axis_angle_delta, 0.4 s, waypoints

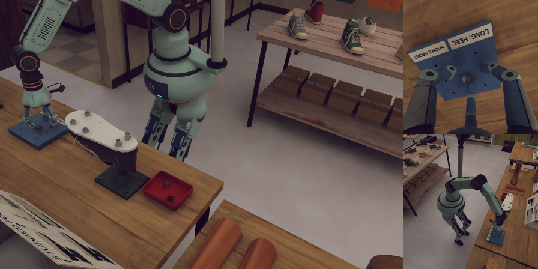R 536 -95 828, -1 1 -100, 65 76 1, 40, tips 0 -28 147, 24 14 147, -24 15 147. Base. Camera 946 927 1561, -64 -47 -61, -63 77 6

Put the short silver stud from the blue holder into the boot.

position: 2.0 -1.3 3.2; gripper: 4.0; thumb: 0.0 0.0 0.0; index: 0.0 0.0 0.0; middle: 0.0 0.0 0.0
base: 0.0 0.0 0.0
